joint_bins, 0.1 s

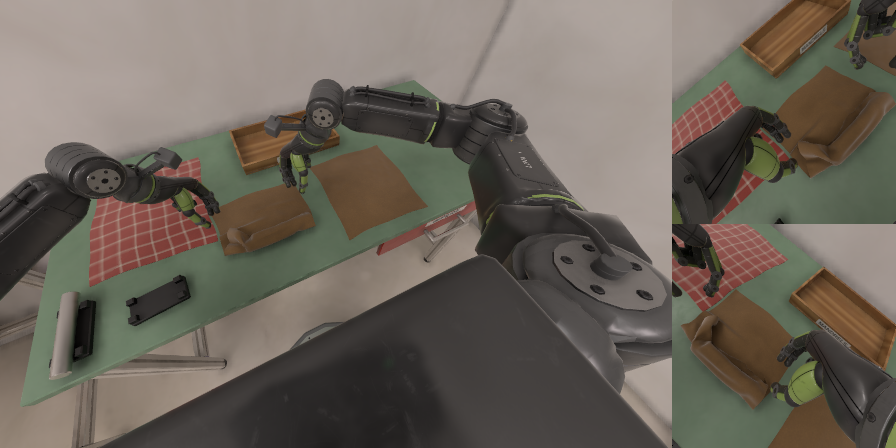R joints 75 42 -76 102 76 -70 47, 483 -102 950, -33 18 -93, 91 30 -27, 34, tips 15 23 124, 24 71 125, 6 71 126, -10 40 66, -21 39 60. L joints 69 43 -69 103 73 -74 45, 482 117 946, -33 -17 -93, -92 30 27, 33, tips 15 -23 124, 24 -71 125, 6 -71 126, -10 -40 66, -22 -39 60. Torso joints 434. Base. Head -25 58. Camera 86 -29 1388, 48 -22 -85, -42 -91 0

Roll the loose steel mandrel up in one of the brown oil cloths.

127 131 127 138 117 130 133 88 128 128 128 128 128 128 128 128 128 128 128 128 128 128 128 126 130 127 138 118 131 133 89 128 128 128 128 128 128 128 128 128 128 128 128 128 128 128 128 128 128 128 128 128
